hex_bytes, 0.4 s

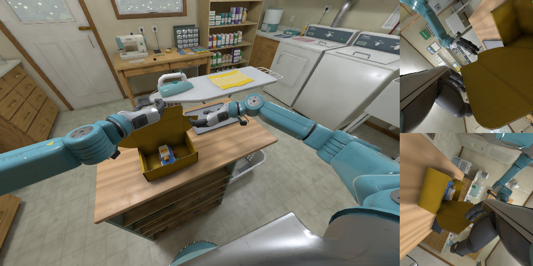R -3 370 454, -69 37 62, -67 0 -74, 70, tips 15 4 124, 21 89 125, 4 89 125. L -177 267 393, -23 14 96, -97 1 -23, 40, tips 15 -19 124, 20 -74 125, 4 -74 125. Base. Head -20 46. Camera 556, 0 72 69, 100 0 0

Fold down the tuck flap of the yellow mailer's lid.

80080080080080080045480080080080080080080080080085E7E274C7F45E67F6960800800800800800800800800800800800800800800
